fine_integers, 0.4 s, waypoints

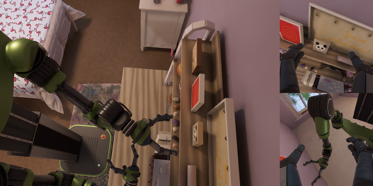R 448 -77 519, -45 69 56, -76 -62 16, 116, tips 0 -67 145, 12 66 147, -12 66 147. L 643 -3 786, 93 9 -35, 17 -97 20, 118, tips 0 68 145, 12 -67 147, -12 -67 146. Camera 540 -133 1539, -3 35 -94, 100 9 0
44770,-7713,51874,-10018,6821,21149,11618,0,-6733,14512,1152,6631,14663,-1152,6558,14687,64252,-346,78568,24935,3918,17493,11814,0,6828,14524,1152,-6691,14670,-1152,-6700,14648

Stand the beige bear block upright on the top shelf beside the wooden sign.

done
